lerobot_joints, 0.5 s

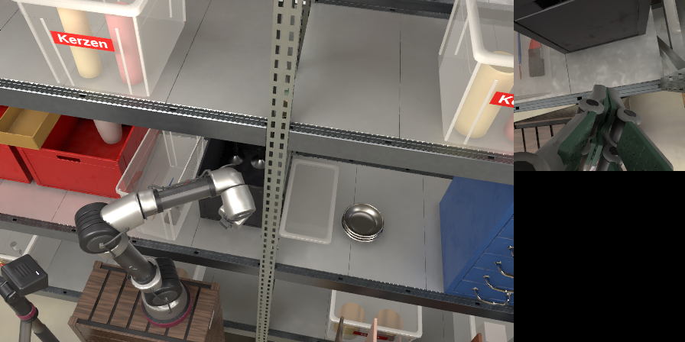R joints 58 -21 112 22 88 -30, 429 -289 291, 33 19 -92, -42 -85 -33, 0. Camera -394 -506 1626, 61 10 -78, 19 -98 2
{"j1.pos": 57.7, "j2.pos": -20.9, "j3.pos": 111.7, "j4.pos": 22.4, "j5.pos": 88.5, "j6.pos": -29.8, "grip.pos": 0}

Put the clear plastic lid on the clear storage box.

{"j1.pos": 84.0, "j2.pos": -8.6, "j3.pos": 111.7, "j4.pos": 31.3, "j5.pos": 86.8, "j6.pos": -45.4, "grip.pos": 0}
